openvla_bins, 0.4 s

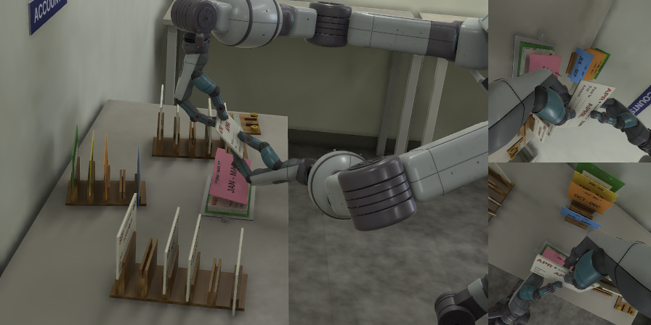R -64 -108 1858, 64 71 29, -77 56 31, 2, tips 19 46 153, 33 67 155, 7 68 154. L -9 -52 1882, -59 -74 32, 70 -67 -25, 0, tips 22 -48 153, 32 -66 155, 6 -68 154. Base. Camera 907, 8 -90 -42

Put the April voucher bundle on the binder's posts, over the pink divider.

120 121 124 127 126 130 18 128 123 128 128 133 128 127 133 128 132 133 130 130 131 122 0 128 128 128 128 128 128 128 128 128 128 128 128
